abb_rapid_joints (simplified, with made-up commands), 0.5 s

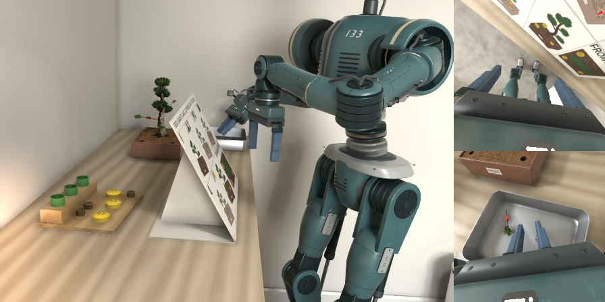R joints -46 26 62 94 91 -65 -66, 195 -603 911, 71 7 -70, 11 -99 2, 24. L joints 72 27 -80 116 -103 98 -94, 360 58 1019, 0 0 -100, 0 -100 0, 110. Torso joints 496. Base. Camera 895 1039 1317, -39 -88 -26, -92 39 5
T_ROB_R: MoveAbsJ [-45.8,26.0,61.7,94.5,91.1,-64.5,-65.6], v10, fine, tool0;
T_ROB_R: g_MoveTo 23.5;
T_ROB_L: MoveAbsJ [72.3,27.4,-79.8,116.1,-103.3,98.4,-93.7], v10, fine, tool0;
T_ROB_L: g_MoveTo 110.0;
Set_torso [495.7];
Set_base [0.0,0.0,0.0];

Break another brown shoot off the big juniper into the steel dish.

T_ROB_R: MoveAbsJ [-42.0,19.8,60.6,112.5,82.6,-53.2,-62.8], v300, fine, tool0;
T_ROB_R: g_MoveTo 31.5;
